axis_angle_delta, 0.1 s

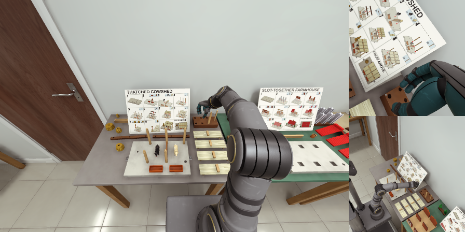R 534 -11 200, 0 1 -100, 92 39 0, 27, tips 12 20 104, 20 59 106, 6 59 105. Base. Camera 23 157 662, 74 -2 -68, -2 -100 0

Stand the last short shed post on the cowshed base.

position: 5.4 -5.6 0.0; rotation: -0.04 0.00 -1.00 14.0; gripper: 2.7; thumb: 0.0 0.0 0.0; index: 0.0 0.0 0.0; middle: 0.0 0.0 0.0
base: 0.0 0.0 0.0
